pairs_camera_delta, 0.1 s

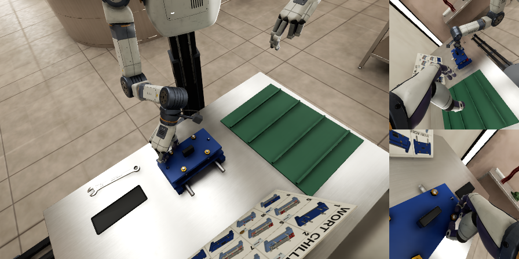R -90 91 761, 11 57 82, -53 72 -43, 16, tips 17 24 107, 18 68 108, 7 43 72, -10 40 63, -22 39 55. L 285 -288 652, 10 57 81, 77 -56 29, 70, tips 15 -5 125, 24 -89 125, 6 -89 125, -10 -40 66, -22 -40 59. Base. Camera 745, -10 -57 -82

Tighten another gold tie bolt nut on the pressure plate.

R: position x=+0 y=-2 z=-2 grip=-2 thumb thumb_x=+0 thumb_y=+3 thumb_z=-1 index index_x=+0 index_y=+0 index_z=-1 middle middle_x=-1 middle_y=+0 middle_z=+2 ring ring_x=+0 ring_y=+0 ring_z=+2 little little_x=+0 little_y=+0 little_z=+4 | L: position x=+0 y=+0 z=+0 grip=+1 thumb thumb_x=+0 thumb_y=+0 thumb_z=+0 index index_x=+0 index_y=+0 index_z=+0 middle middle_x=+0 middle_y=-1 middle_z=+0 little little_x=+0 little_y=+0 little_z=+0 | base forward=+0 left=+0 turn_left=+0.0
